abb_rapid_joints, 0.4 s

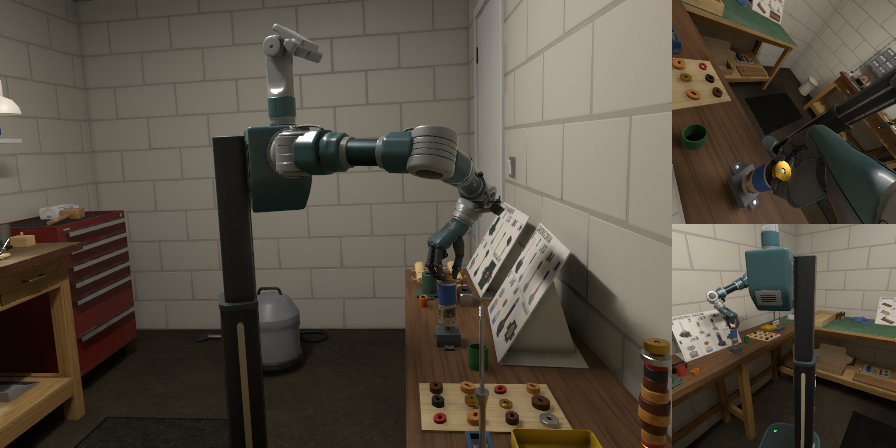R joints 90 46 -111 95 111 -97 -142, 421 -214 179, 1 1 -100, -99 -15 -1, 20, tips 15 29 124, 24 63 125, 6 66 125, -10 43 56, -22 41 51. Torso joints 801. Base. Camera -112 -1448 515, 20 97 -14, 98 -21 -5
MoveAbsJ [89.5,46.2,-110.7,95.3,111.1,-97.2,-142.2], vmax, fine, tool0;
g_MoveTo 20.1;
Set_thumb [15.1,29.2,124.3];
Set_index [23.8,62.8,124.7];
Set_middle [6.4,65.9,125.2];
Set_ring [-10.0,42.6,56.0];
Set_little [-21.8,41.3,51.3];
Set_torso [800.9];
Set_base [0.0,0.0,0.0];

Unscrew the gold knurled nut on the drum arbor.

MoveAbsJ [91.6,43.2,-113.3,99.3,103.7,-100.8,-154.1], vmax, fine, tool0;
g_MoveTo 23.7;
Set_thumb [15.1,27.2,124.5];
Set_index [24.0,64.4,124.7];
Set_middle [6.4,68.5,125.2];
Set_ring [-10.2,42.4,56.0];
Set_little [-21.4,41.3,51.4];
Set_torso [797.6];
